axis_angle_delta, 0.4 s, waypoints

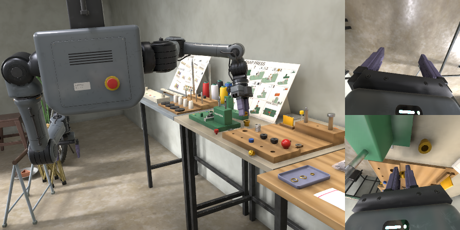R 166 -615 878, -40 6 -92, 41 -88 -24, 19. L 469 220 673, 0 0 -100, 0 100 0, 94. Base. Camera -1126 -71 1268, 95 -16 -26, -19 -98 -7

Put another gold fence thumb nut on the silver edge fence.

right position: 1.5 -0.2 3.9; rotation: 0.16 0.87 0.46 24.3; gripper: 0.0
left position: 0.0 0.0 0.0
base: 0.0 0.0 0.0
